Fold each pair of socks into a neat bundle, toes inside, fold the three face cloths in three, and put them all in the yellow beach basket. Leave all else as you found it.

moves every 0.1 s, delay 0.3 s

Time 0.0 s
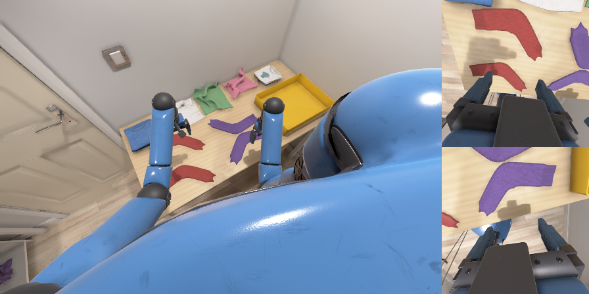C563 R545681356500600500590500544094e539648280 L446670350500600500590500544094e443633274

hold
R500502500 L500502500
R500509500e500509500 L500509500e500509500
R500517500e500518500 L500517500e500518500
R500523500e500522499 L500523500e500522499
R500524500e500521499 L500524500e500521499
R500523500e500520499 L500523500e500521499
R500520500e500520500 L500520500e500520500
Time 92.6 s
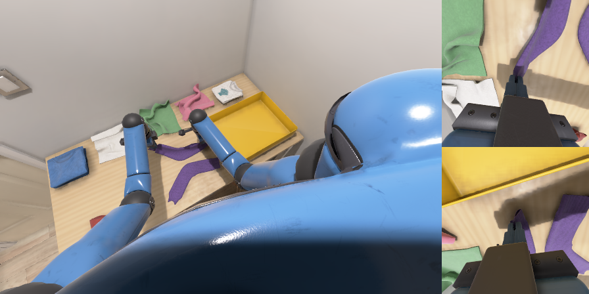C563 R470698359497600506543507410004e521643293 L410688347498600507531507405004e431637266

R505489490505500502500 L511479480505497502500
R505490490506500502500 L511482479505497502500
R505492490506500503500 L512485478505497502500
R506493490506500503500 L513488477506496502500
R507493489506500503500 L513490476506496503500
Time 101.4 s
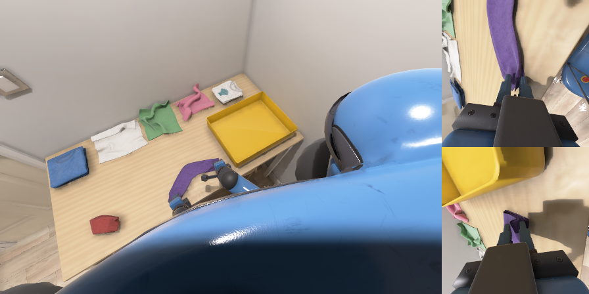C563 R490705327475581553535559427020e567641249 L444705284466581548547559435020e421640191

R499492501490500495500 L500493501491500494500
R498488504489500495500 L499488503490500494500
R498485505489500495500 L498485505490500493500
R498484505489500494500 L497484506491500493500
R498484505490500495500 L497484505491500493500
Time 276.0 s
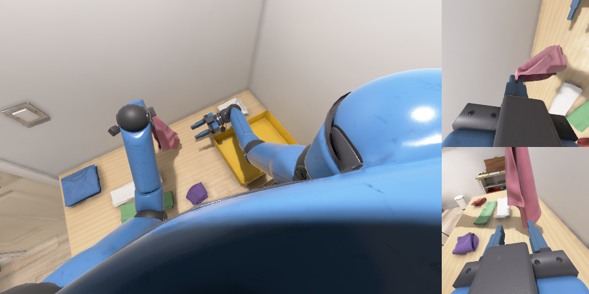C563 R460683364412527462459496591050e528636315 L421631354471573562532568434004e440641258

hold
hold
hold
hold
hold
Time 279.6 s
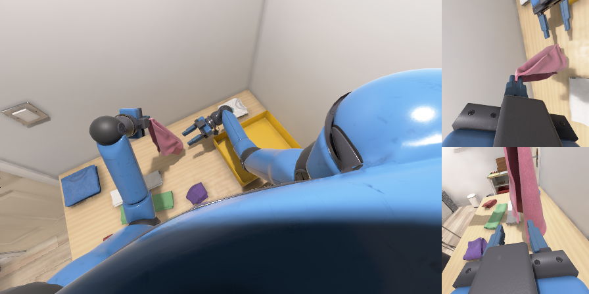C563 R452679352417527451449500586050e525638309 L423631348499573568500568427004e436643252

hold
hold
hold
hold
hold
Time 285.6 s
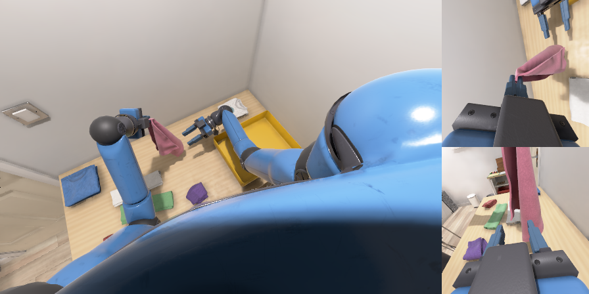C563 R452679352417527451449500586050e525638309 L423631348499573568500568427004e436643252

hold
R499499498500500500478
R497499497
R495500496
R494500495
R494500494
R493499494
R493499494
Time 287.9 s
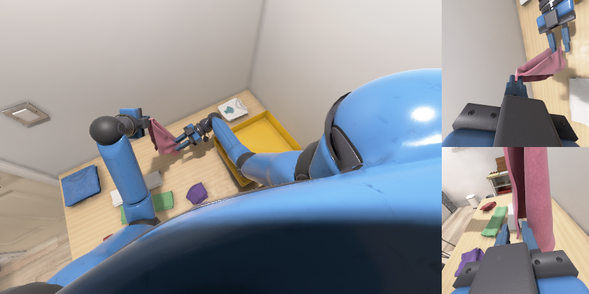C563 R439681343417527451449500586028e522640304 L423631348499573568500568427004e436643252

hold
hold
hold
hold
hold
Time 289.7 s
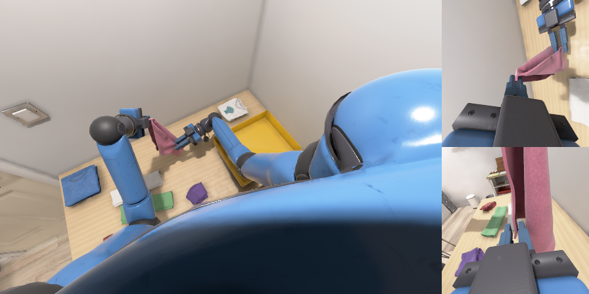C563 R439681343417527451449500586016e522640304 L423631348499573568500568427004e436643252

R500500499
R500500500500500500497
hold
R500499500500500500497
hold
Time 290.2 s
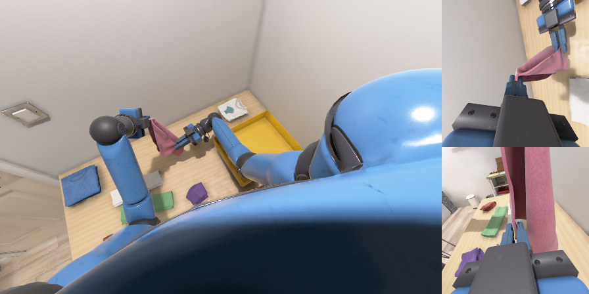C563 R439681343417527451449500586005e522640304 L423631348499573568500568427004e436643252

hold
hold
hold
R500500500500500500507
hold
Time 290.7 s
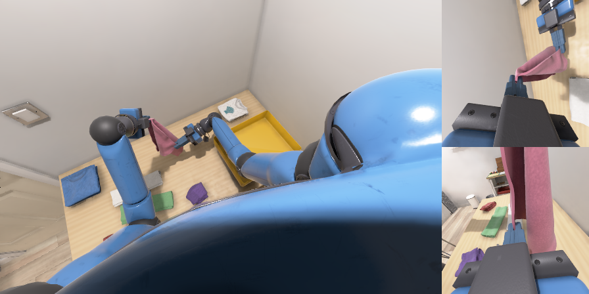C563 R439681343417527451449500586003e522640304 L423631348499573568500568427004e436643252

hold
hold
hold
hold
hold
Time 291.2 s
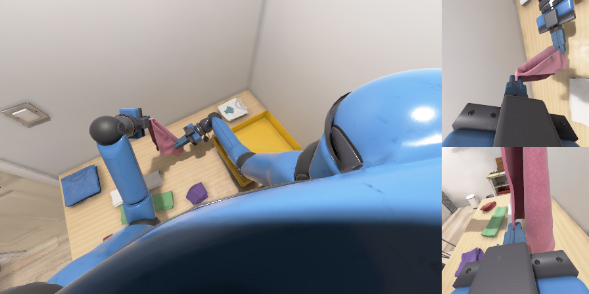C563 R439681343417527451449500586003e522640304 L423631348499573568500568427004e436643252

hold
hold
hold
hold
hold
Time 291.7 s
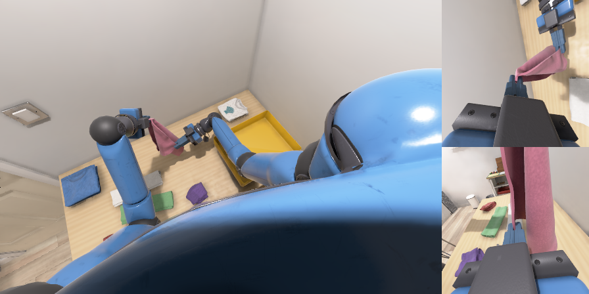C563 R439681343417527451449500586003e522640304 L423631348499573568500568427004e436643252

hold
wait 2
R503498504502501498500 L499500501500499500500
R507495508505502496500 L497500502500498500500
R509493512507503494500 L496499503499497500500
R511492514508504493500 L495499503499496500500
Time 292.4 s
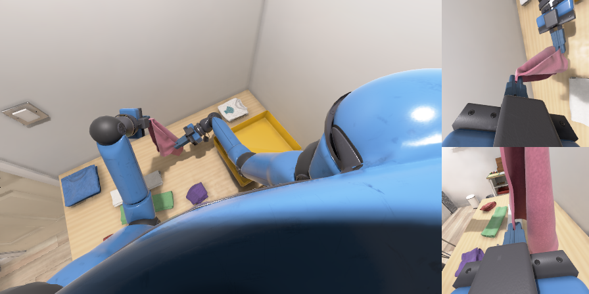C563 R439681344417529452450500586003e522640304 L423631348499573568501568427004e436643252

R512491517509504492500 L495500504499495500500
R513490518510505491500 L494500505500495500500
R513488519511505491500 L493500505499495500500
R512487520512505490500 L493500504499495500500
R512486520512506490500 L493500505499494500500
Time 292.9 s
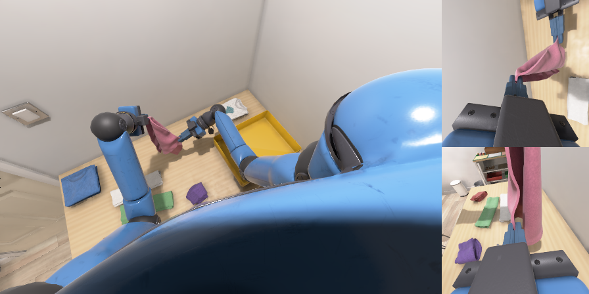C563 R445676352420548465456492589003e525642300 L420631350494574567507567426004e435642254

R511486519512506491500 L493500505499494500500
R510486517511505491500 L493501505499495500500
R508486516511505491500 L494501505500495500500
R506485515511505491500 L494500505500495500500
R505484514511505491500 L494500504499496500500
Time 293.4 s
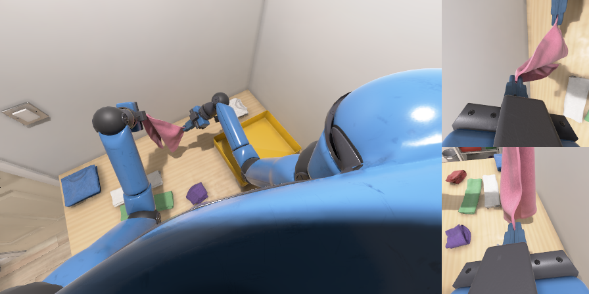C563 R452669363427567486463479590003e526642299 L416631353487575564515566426004e435641258

R505482515511505491500 L494501505499496500500
R504480515512505491500 L494501505499495499500
R504478515512505490500 L494501505499495499500
R504478515512505490500 L493501505498495499500
R503477514512505490500 L493502506498495499500
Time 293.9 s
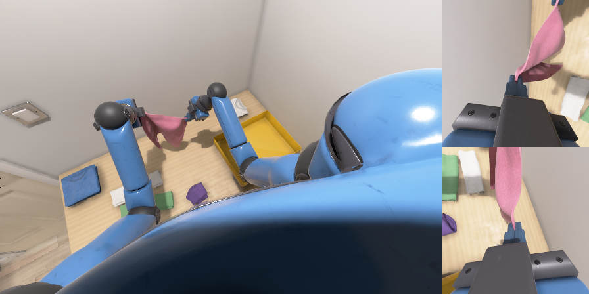C563 R455659371440580508466466588003e524642300 L413632356482576562521565427004e435640261

R503476515512505490500 L494502505498496499500
R503477514512505491500 L495502505498496500500
R503478513512505492500 L494502505499496500500
R503479511511505492500 L495501504499496499500
R502480510510504493500 L496501504499496499500
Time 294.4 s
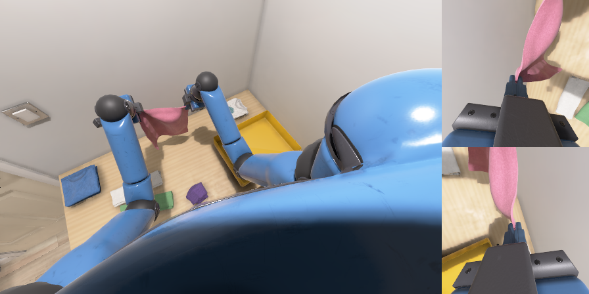C563 R457646380459584535467451581003e518639303 L409633360477579557529561427004e434637265

R501482509508503494500 L496501504499497500500
R501486508507503494500 L496501503499498500500
R501489506506503496500 L497501502499498499500
R500492504504501497500
R500495502
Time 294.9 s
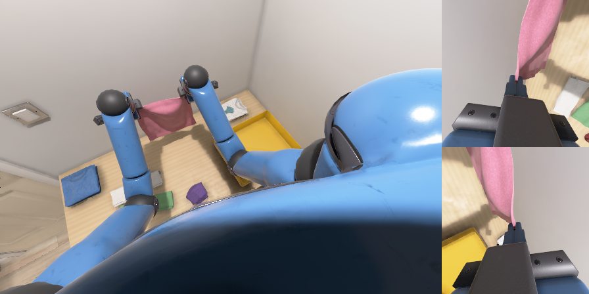C563 R458637385472582550466443575003e513637305 L407634362475580554534560427004e433636268

L500499500
hold
L500500500
hold
hold
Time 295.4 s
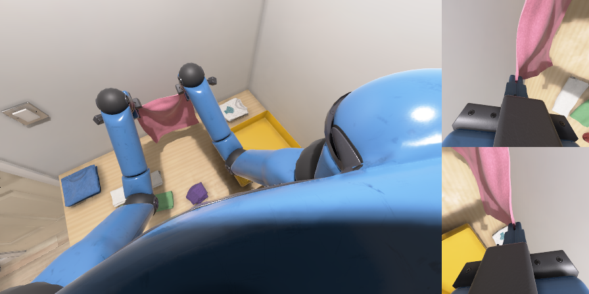C563 R458634387474581553465441573003e511636306 L406634362475581554535559427004e433636268

R500501500 L500501500
R500506500e500507499 L500506500e500506501
R500514499e500516500 L500514499e500515502
R500521500e500522499 L500521499e500521501
R500525500e501523498 L500525500e501522499
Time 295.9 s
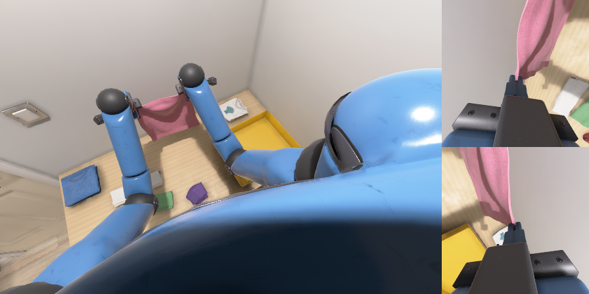C563 R458635387474581553465441573003e511636306 L406635362475581554535559427004e433636268

R500525500e502522498 L500524501e501521499
R500522500e501521498 L500522500e501520500
R501519499e500520500 L501519499e500519501
R501519499e500520499 L501520499e500520501
R500519500e500520500 L500519500e500520501
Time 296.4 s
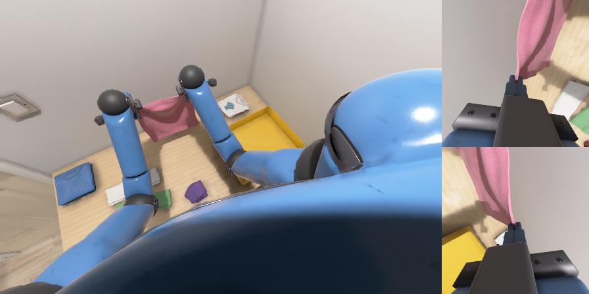C563 R458636387474581553465441573003e512636305 L406636362475581554535559427004e433635267

R500519500e499520500 L500519500e500519502
R500514500e498519502 L500514500e500518504
R500507500e498512502 L500507499e500512504
hold
hold
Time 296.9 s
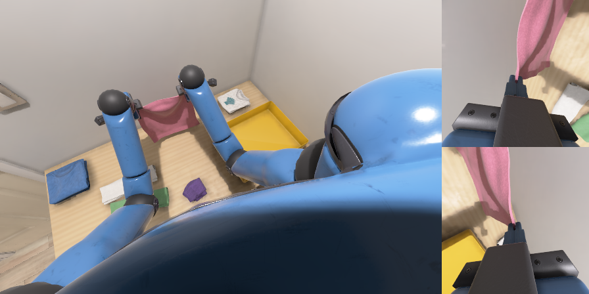C563 R458635386474581553465441573003e512636305 L407635362475581554535559427004e433636268

hold
hold
hold
hold
hold
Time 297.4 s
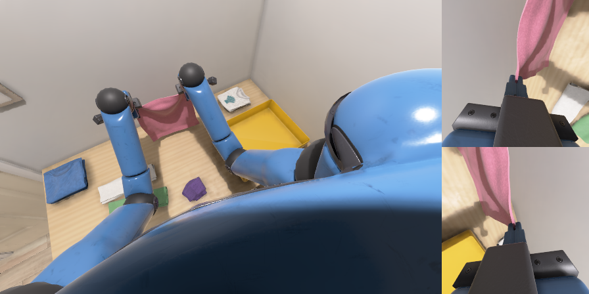C563 R458634387474581553465441573003e511636306 L406634362475581554535559427004e433636268

L500500500
hold
hold
hold
hold
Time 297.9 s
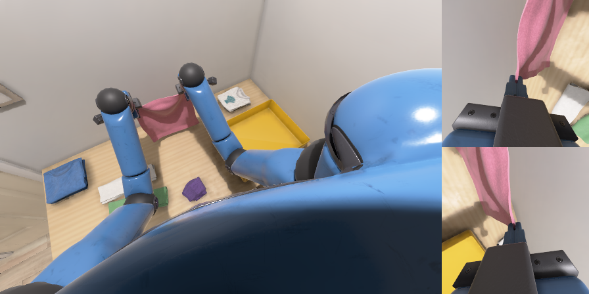C563 R458634387474581553465441573003e511636306 L406634362475581554535559427004e433636268

hold
hold
hold
hold
hold
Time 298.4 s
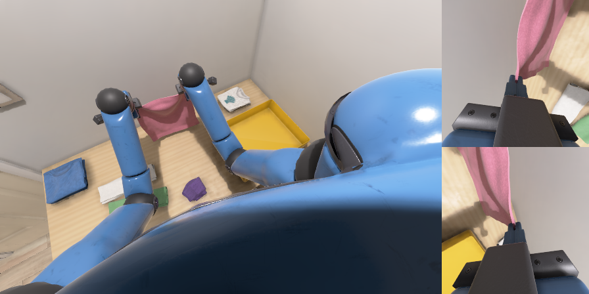C563 R458634387474581553465441573003e511636306 L406634362475581554535559427004e433636268

hold
R501505499500501500500 L500505498499499500500
R502510498 L500510497
R503513496500500499500 L500514495498500500500
R504514494499500499500 L501515493
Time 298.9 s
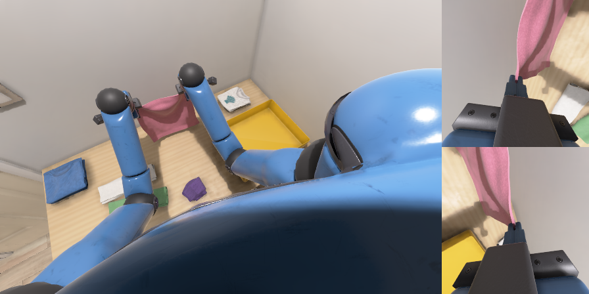C563 R458636386475581553466442574003e512636305 L406636362475581553535559427004e433636268

R505513491 L503514491498500499500
R506512488498500499500 L506511488498500499500
R507510484498500499500 L508510483498500499500
R509510480497500499500 L509510480497500498500
R510511478497500498500 L511511479496500498500
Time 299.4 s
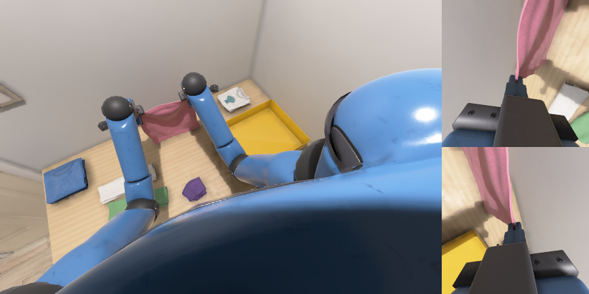C563 R461643382476583551465444575003e515639301 L408643357475583550536556425004e434639263

R510512479497500498500 L511512479497500499500
R510514480496500498500 L510513479496500498500
R509515480495500498500 L509515480495500498500
R508516481495500498500 L509517481495500498500
R509518481495500498500 L509518481495500497500
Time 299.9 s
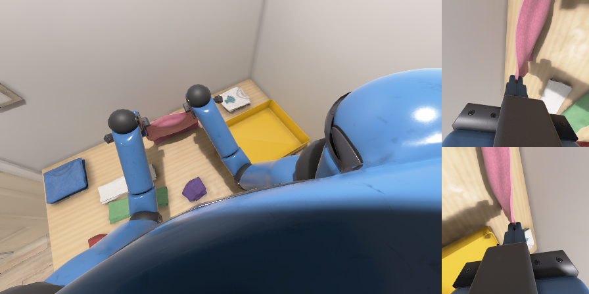C563 R466650370479587545463450578003e520643293 L414650345478587544537549422004e437643254

R510519480495500498500 L509519480495500497500
R509519479495500497500 L509519479495500498500
R509520479494500497500 L510519479494500498500
R510521478493500497500 L511521479494500497500
R511522478493500497500 L511522478494500496500
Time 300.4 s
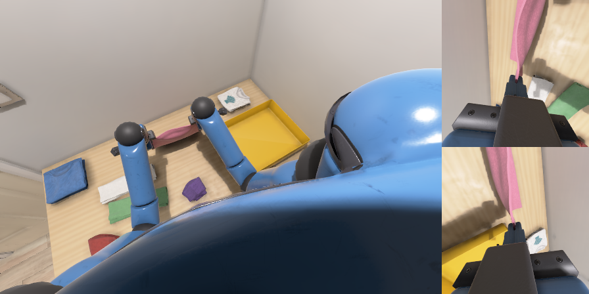C563 R471660359483591537461459583003e526646285 L419660334482592536539540417004e439645245

R511522478494500497500 L510522478493500497500
R510521479494500497500 L509520479493500497500
R509519481493500497500 L509519480494500497500
R508517483493500497500 L508517482494500497500
R507517484494500497500 L508517484493500497500
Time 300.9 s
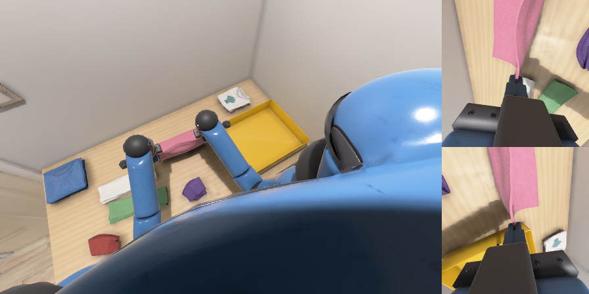C563 R477672347488596526459472587003e532648278 L424672322488596525541528413004e440647236

R506516485494500497500 L508516485493500497500
R507515485493500497500 L507515485494500497500
R507514486493500497500 L506513487494500497500
R505512488495500498500 L505512489495500497500
R504508492496500498500 L504509491496500498500
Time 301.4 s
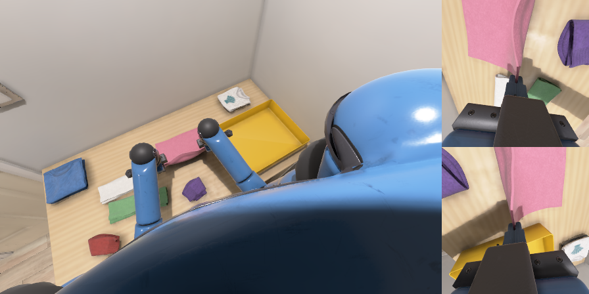C563 R480681339493599515458484589003e535648274 L428680314493599514542516411004e441648230

R503506494497500499500 L503506494497500499500
L501503497498500499500
hold
L500499500
hold
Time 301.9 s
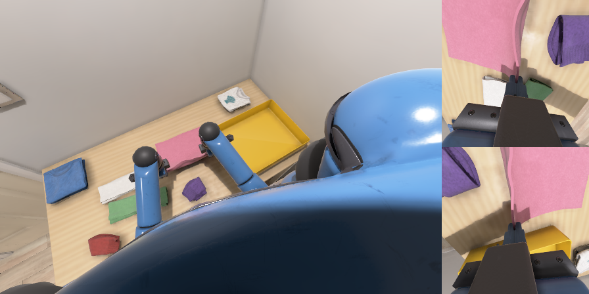C563 R482685335496600508458491590003e536648273 L430685310496600507543508410004e441648229

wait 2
R499500502498499499500 L499500502499500499500
R498501505497499498500 L498501504497499499500
R497502508496500498500 L497502507496499498500
R496503510495500498500 L497503509495500498500
R496503511494500497500 L496504510494500497500
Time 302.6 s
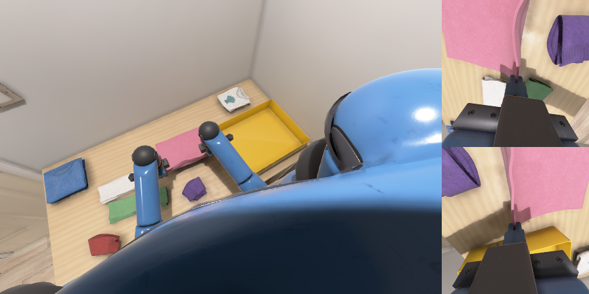C563 R482685337497600506457493590003e534648275 L430685311497600505544506410004e441648232

R495503511494499497500 L495503511494499497500
R494503512494499497500 L494503511494499497500
R494504513494500497500 L494503512494500497500
R494504514493500497500 L493504514493500497500
R493505514492500496500 L493505515492500497500
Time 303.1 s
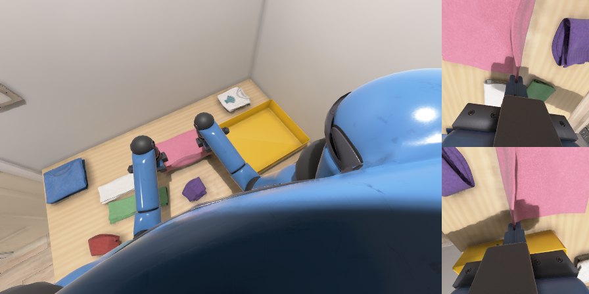C563 R479688343503600494456507590003e527646285 L427687317503600493544493411004e438646243

R493506515492500496500 L493506515492500496500
R493508515492500496500 L493508514493500496500
R493510514492500496500 L493510514492500496500
R493512514492500496500 L493513514491500496500
R493515514491500496500 L493515514491500495500
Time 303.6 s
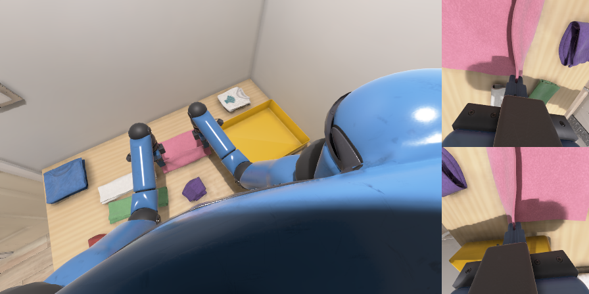C563 R475691350510598480457522588003e518641298 L423691325509598480543478413004e434641258

R494516513491500496500 L494516513491500495500
R495514510492500496500 L495514511493500497500
R497510507495501497500 L496510507495500498500
R499505503498501499500 L498505502
L500501500
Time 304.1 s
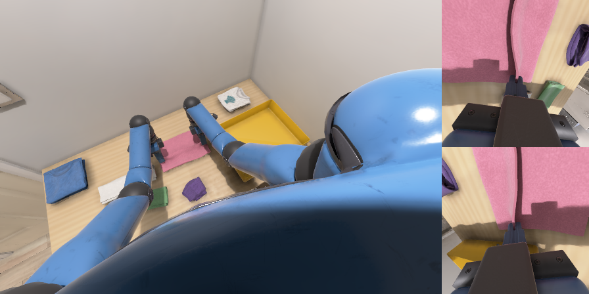C563 R472699357518592464460540582003e507630314 L420699332517592464541460418004e429629277

L501500499500500500500
hold
hold
R500499501500499500531 L500499500500500500531
hold
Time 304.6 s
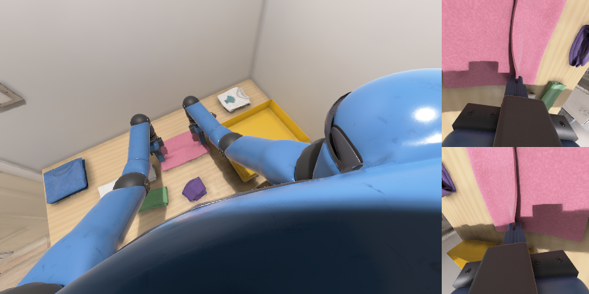C563 R471700359518591462461542582003e506628318 L419700333518591462540458419004e427626281

R500498500501500500500 L500498500501500500500
R500497500501500501500 L500497500501500501500
R500496500501500501500 L500496500502500501500
R499496501502500501500 L500495501502500501500
R499495502503500501500 L498494503503500501500
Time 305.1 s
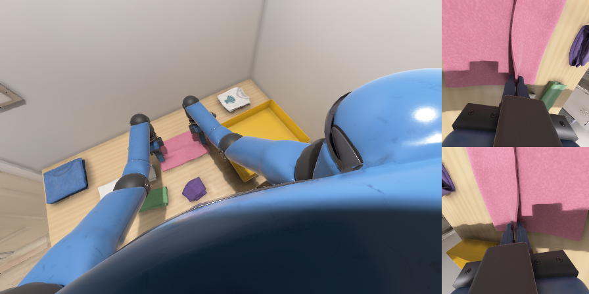C563 R472700359518591464460541582025e506628317 L419700333518591463540459418022e428627279

R498493504504500502500 L498493504504500502500
R496492507506500503500 L497493506505500503500
R496491509507500503500 L496492509506500503500
R496492510507500503500 L495492511507500503500
R495494511507500503500 L494494511507500503500
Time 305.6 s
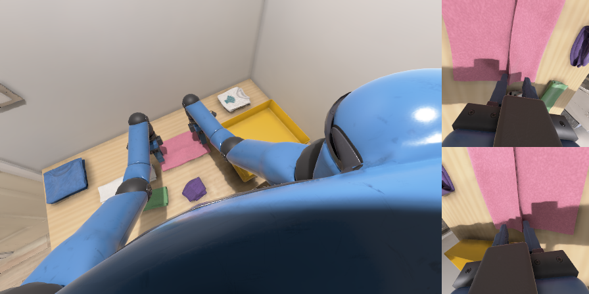C563 R470696361514594470459533585034e508631314 L418696335514594469542466416035e429630276

R493497512507500504500 L494496512507500504500
R492498514508500504500 L492498514508500504500
R492498516508500504500 L491499515509500504500
R491498516509500504500 L490498516509500504500
R490499516509500504500 L490499516508500504500
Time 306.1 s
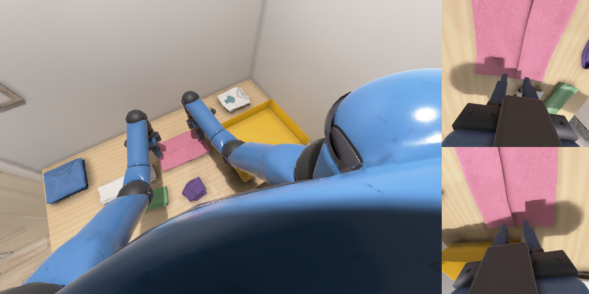C563 R467694368508598484457518588034e509632312 L415694342508598483544481412035e429631274

R491499514508500504500 L491499515508500504500
R493499512506500503500 L493499512506500503500
R495500509504500502500 L495499508505500502500
L497499504
R499499501 L499500501501500501500
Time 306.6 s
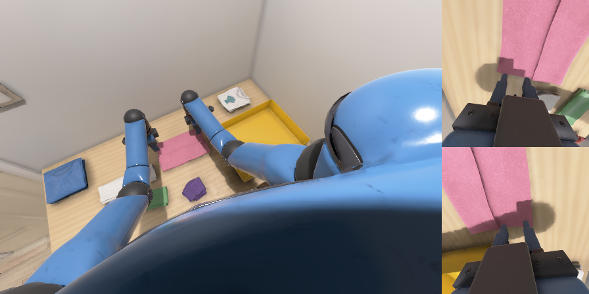C563 R462693376501600498456502590034e509632312 L410693350501600497544497410035e429631274

hold
hold
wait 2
R500500499
R501500499
hold
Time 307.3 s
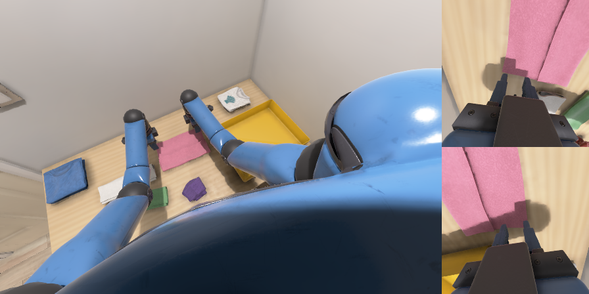C563 R461693377500600500456500590034e508632312 L409693351500600500544500410035e429632274

hold
hold
R501508502501501500500 L502507503
R503516505 L503515506
R504518506 L503518507500501500500
R503517505 L503518506
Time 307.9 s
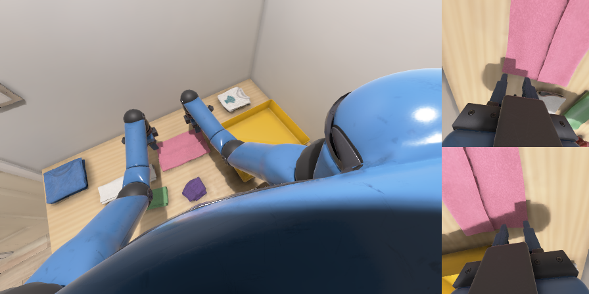C563 R462694377500600500457500590034e508632312 L409694352500600500544500410035e429631274

R501514503 L502515503
R500510501 L501509501
R500506499 L500506500
R500504499 L500504499
L500503499
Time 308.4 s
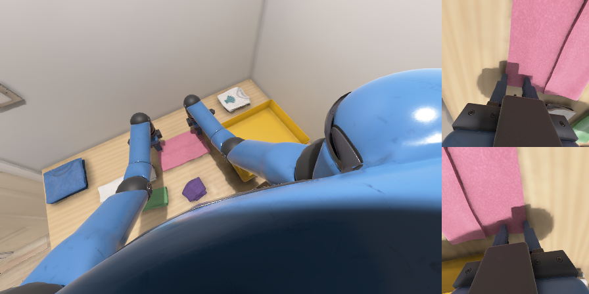C563 R463703379500600500457500590034e508630314 L411703354500600499543500410035e429629278

hold
hold
R500503499499501500497 L500503499500500500497
hold
R500503499500500500500
hold
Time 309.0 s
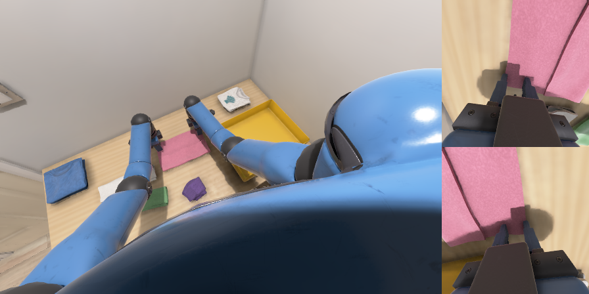C563 R463703380500600500458500591034e507630315 L410704354500600500543500410035e429629278

R500503499500500500497 L500503500499500500497
hold
R500503499499500500497 L499503500500500500497
hold
R500503500500500500497 L500503499500500500497
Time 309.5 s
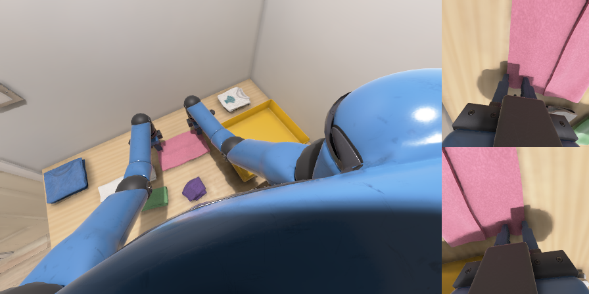C563 R463703380500600501458499591029e508630315 L410704354499600499543500410029e428628279

hold
R500503499500500500497 L500503499500500500497
hold
R500503500500500500497 L499503500500500500497
hold
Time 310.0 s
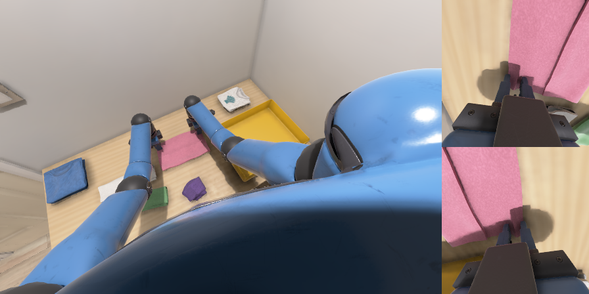C563 R463703380500600500458499591020e508630315 L410704354500600500543500410021e429628279

R500503499500500500497 L500503500499500500497
hold
R500503500499500499497 L500503500500500500497
hold
R500503499500500500497 L499503499500500500497
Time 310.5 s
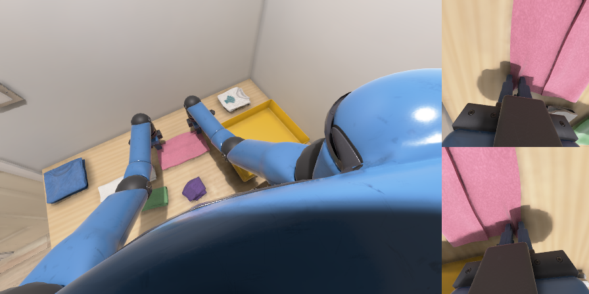C563 R463704380499600501458499591012e508630315 L410704354499600499543500410013e428628279

hold
R500503500500500500497 L500503499500500500497
hold
hold
hold
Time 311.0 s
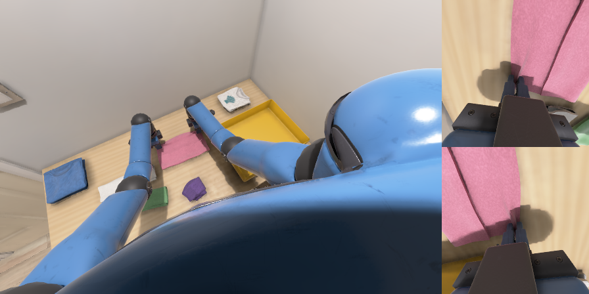C563 R462703380500600500458499591005e507630315 L410704354499600500543500410005e428628278

R501499499 L500499499
R502495497501500499507 L500495497501500500500
R502491495503500499500 L501490495502500501500
R502486494504500499500 L502486494503500502500
R504485492505500499500 L504485492504500502500
R504485490506500499500 L504486491505500502500
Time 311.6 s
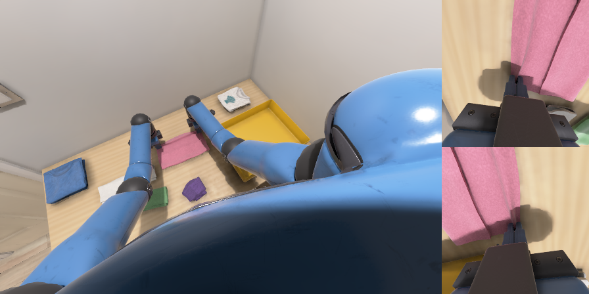C563 R463702378500600502458499591005e509632312 L411702353499600501543501410005e430631274

R505487488509500500500 L505487488507500504500
R506487485512500501500 L506487485510500505500
R508489482514501502500 L508489482513500506500
R508491481516501502500 L509491481515500507500
R507496483516501502500 L508495483515500507500
